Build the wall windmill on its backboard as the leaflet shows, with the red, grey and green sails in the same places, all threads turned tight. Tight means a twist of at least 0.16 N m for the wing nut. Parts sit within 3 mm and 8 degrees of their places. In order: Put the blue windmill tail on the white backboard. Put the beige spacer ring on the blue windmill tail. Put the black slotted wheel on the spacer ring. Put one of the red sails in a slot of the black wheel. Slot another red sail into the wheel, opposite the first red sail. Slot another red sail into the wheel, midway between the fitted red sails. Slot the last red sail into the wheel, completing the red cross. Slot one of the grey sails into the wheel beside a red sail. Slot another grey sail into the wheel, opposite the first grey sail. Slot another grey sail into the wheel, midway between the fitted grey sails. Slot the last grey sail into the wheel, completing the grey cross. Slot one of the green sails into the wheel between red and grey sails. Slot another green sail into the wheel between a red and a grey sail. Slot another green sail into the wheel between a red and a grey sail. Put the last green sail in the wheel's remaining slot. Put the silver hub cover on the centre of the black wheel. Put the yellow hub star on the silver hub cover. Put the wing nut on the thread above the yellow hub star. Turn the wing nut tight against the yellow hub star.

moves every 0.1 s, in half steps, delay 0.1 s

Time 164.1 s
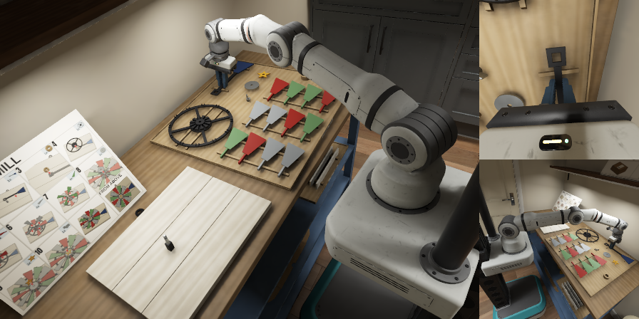C544 R463678542493599509414490550013e521603463

hold
R500480500
R501458498
R500432487
R499418470500502500500
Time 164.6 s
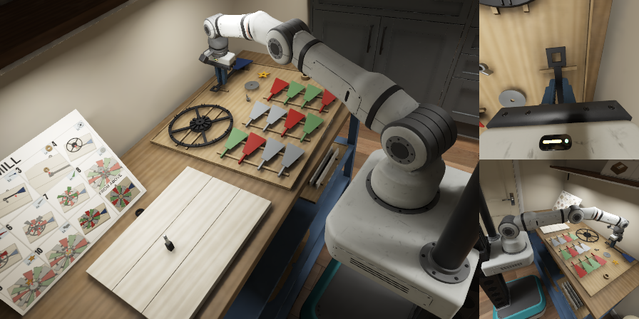C544 R463670541493599509414490550013e522597462

R494422444
R491440418
R490460402
R491476395
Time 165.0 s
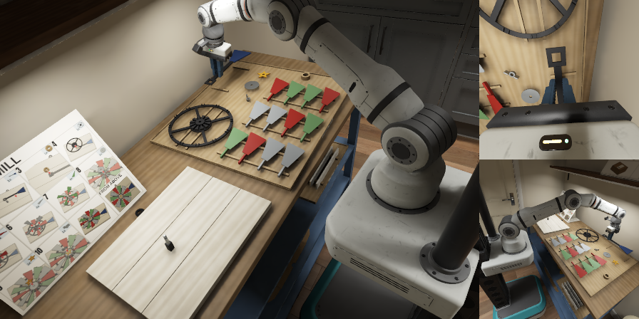C544 R461657522493599509414489551013e523574451

R490490393498502499500
R489496392
R489498392
R490498393
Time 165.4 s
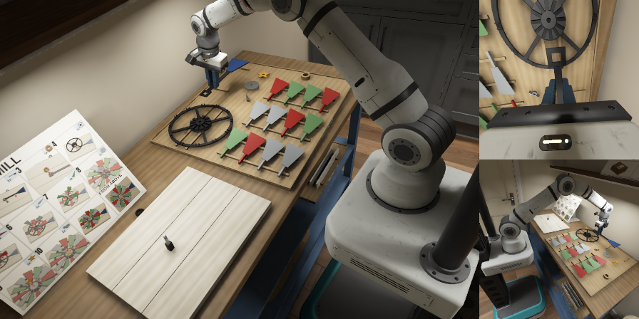C544 R459656502493599509415489551013e524559438

R490498393
R490498393498502499500
R490498393
R490498393
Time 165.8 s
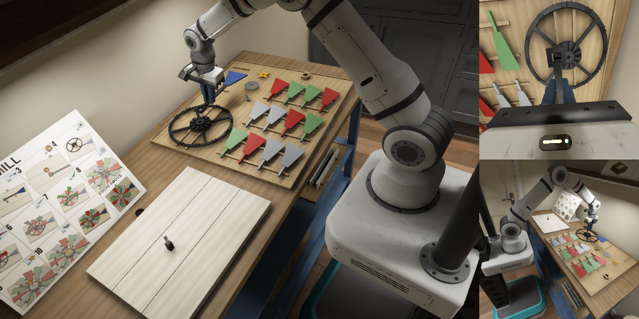C544 R457656479493599509415490552013e525550426

R489498392
R489500392
R490500393500502500500
R491498391
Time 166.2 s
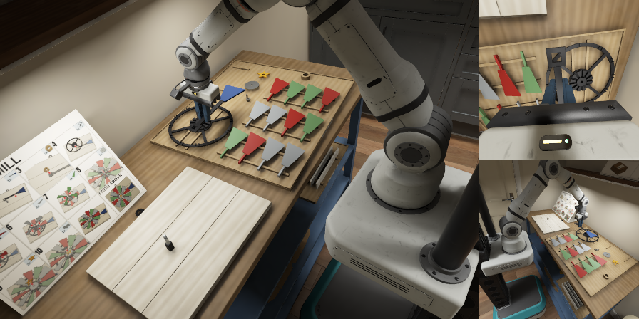C544 R454656453493599509416489553013e526544414

R490498390
R489498392
R490498393
R490498393
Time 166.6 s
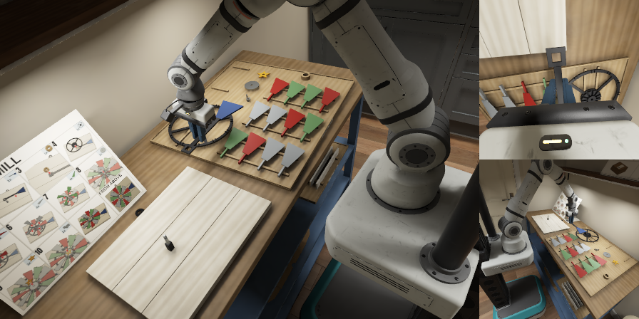C544 R452655429493599509416489553013e526541403

R491500391498502499500
R489500392
R489498392
R490498393
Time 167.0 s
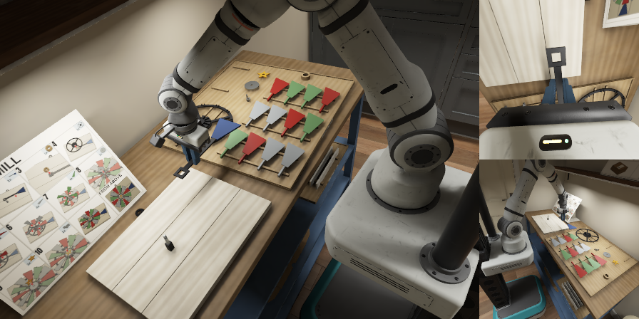C544 R450655406494599509416490554013e526539393

R491500391
R490502393
R490506399
R492510411
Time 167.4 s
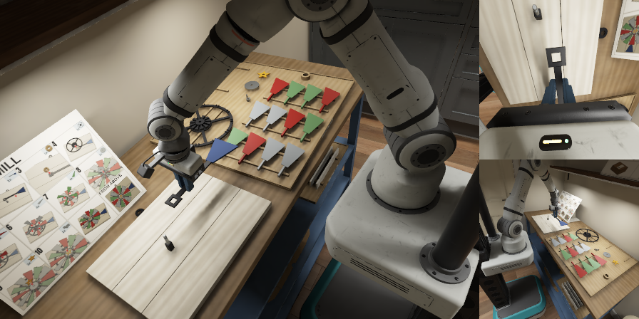C544 R448656386494599509416490554013e525540383

R494518439
R498524468
R499518488500502500500
hold
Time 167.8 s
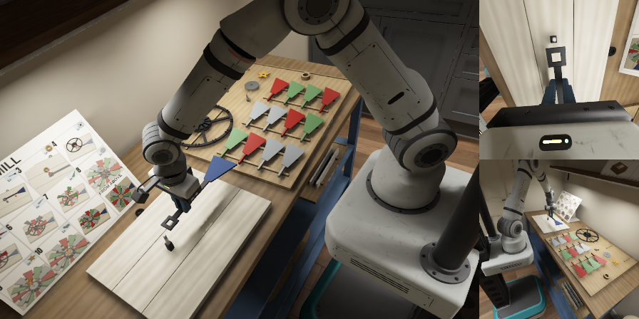C544 R447660377494599509417490554013e522542379

hold
hold
hold
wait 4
R491502487
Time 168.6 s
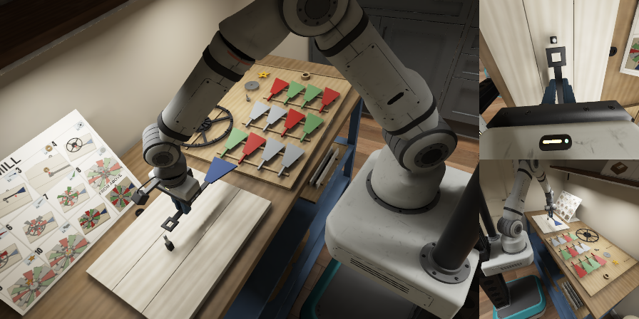C544 R447660378494599509417490554013e522542379

R482508473
R480526472
R487542480
R495544491
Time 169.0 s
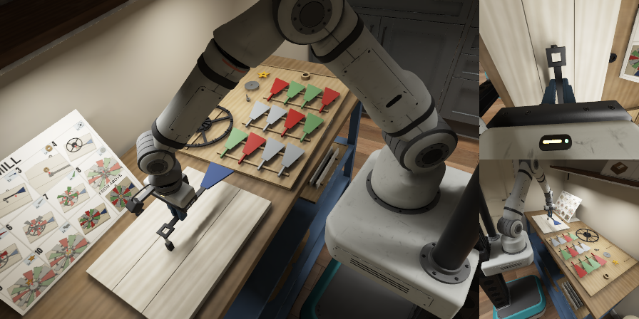C544 R444664373494599509417490554013e517546376

R499534497
R500518500
hold
hold
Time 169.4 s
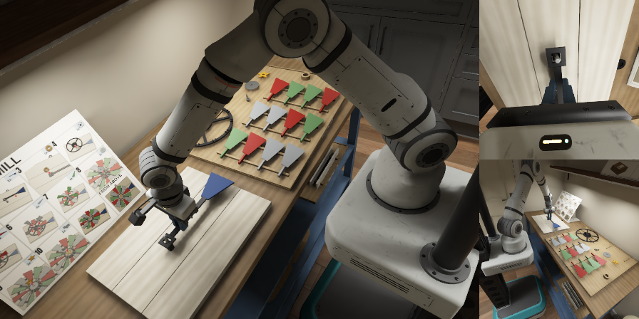C544 R444670372494599509417490554013e515548376

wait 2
R500500500
R500504500
R500510500
R500512500
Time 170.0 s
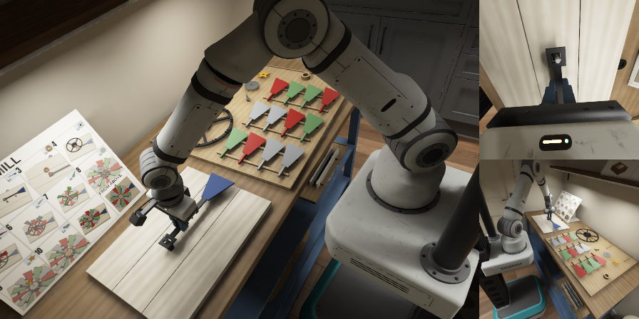C544 R444671372494599509417490554013e514548376

R500510500
R502510501
R502512501
R500512500
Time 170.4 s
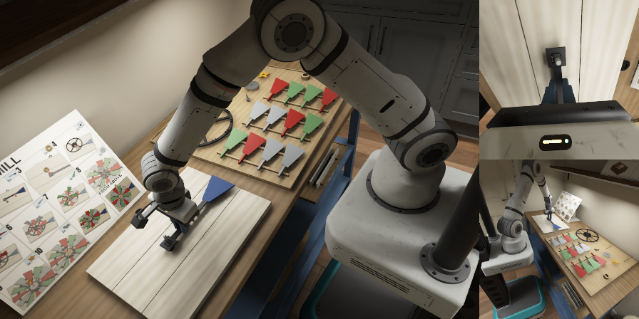C544 R444673372494599509417490554013e513549376

R500512500
R500510500
R500510500
R500510500
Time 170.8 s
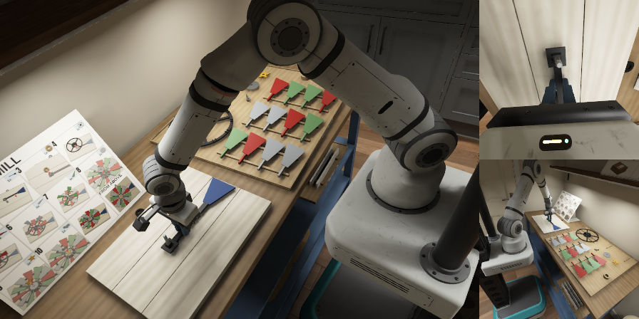C544 R444676372494599509417490554013e511551375

R500510500
hold
hold
R500500500497500501511
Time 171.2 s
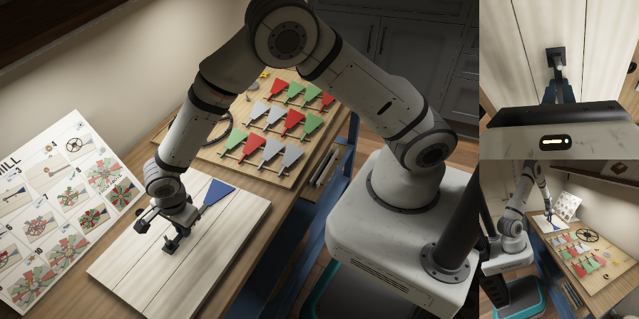C544 R444677372494599509417490554013e511551375

hold
hold
hold
R503502499
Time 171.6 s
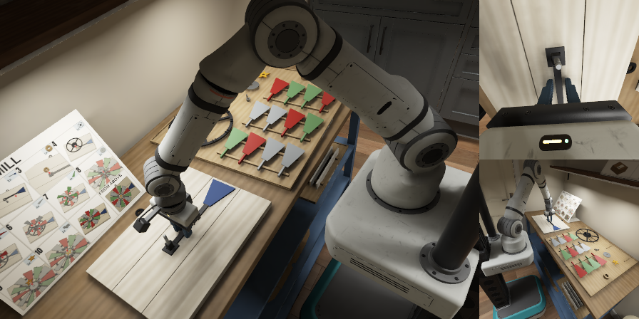C544 R444677372493599508417490554023e511551376

hold
hold
R503482499
R502458501
R504430506
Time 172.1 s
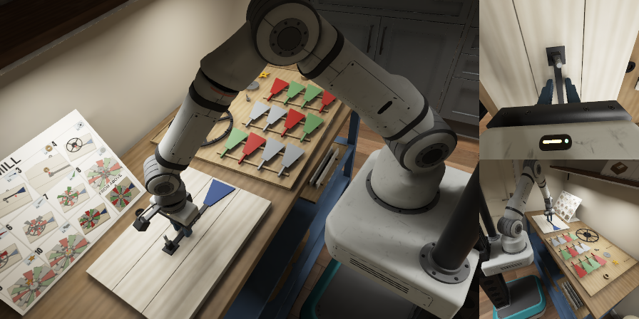C544 R444673372494599508417490554024e513549376

R510418516500498500532
R525428544
R542448572499496497500
R552470590499496497500
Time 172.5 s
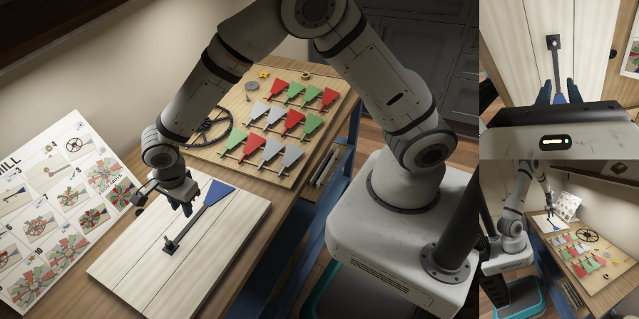C544 R451657384494600508415491553044e524540381

R554484594
R556492594499496497500
R558498595
R557500597500496500500
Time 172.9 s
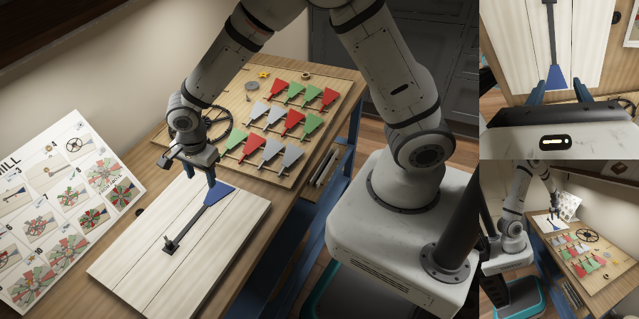C544 R463656404495600506414492551056e532535390

R556500594500496500500
R556500594499496497500
R556500594
R557500597501498498500
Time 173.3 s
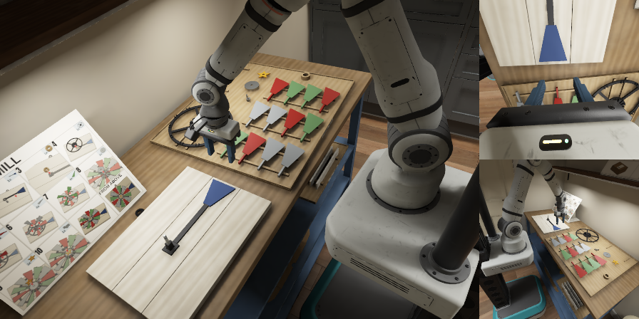C544 R475656424495600505413494549056e539533398

R557500597501496498500
R555498596501496498500
R556500594499496497500
R558500595
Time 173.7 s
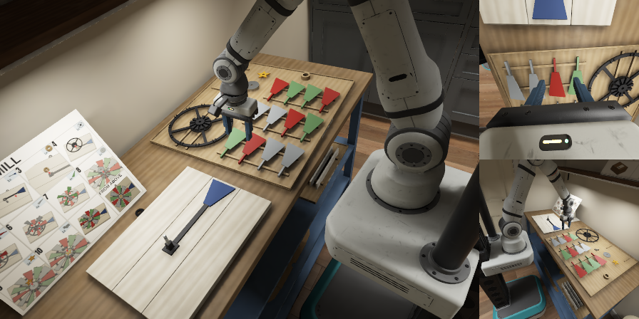C544 R485656442496600504411495546056e544532406

R557500597501496498500
R557500597501496498500
R557498597
R557498597499498497500
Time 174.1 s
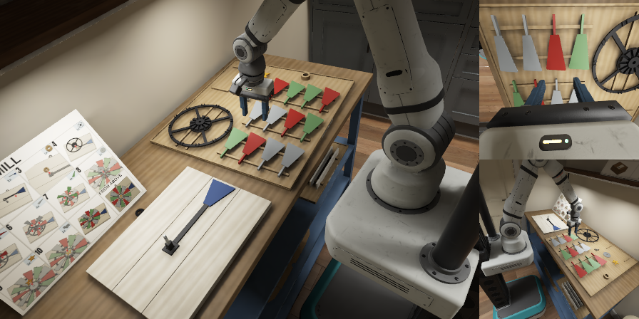C544 R498656463497600503410496544056e548533415

R556500594499496497500
R556502594501496498500
R557500597501496498500
R557498597501496498500
